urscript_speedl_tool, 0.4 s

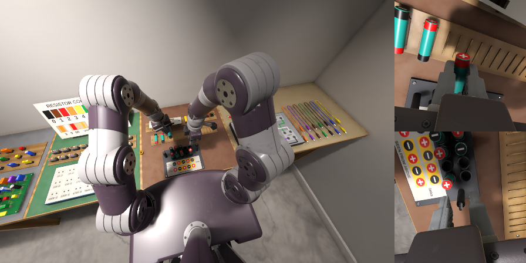R -29 606 320, -14 99 -4, -23 1 97, 25. L -172 664 406, 17 99 4, 90 -17 41, 17. Base. Camera 742, 0 85 52, 100 0 0

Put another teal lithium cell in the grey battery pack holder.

speedl(in_tool([-0.024, 0.111, -0.123, -0.01, 0.99, -0.01]), a=5) # right
rq_move(187) # right
speedl(in_tool([-0.074, 0.040, -0.062, -0.56, -0.30, -1.21]), a=5) # left
rq_move(219) # left
set_base([0.000, 0.000, 0.000])
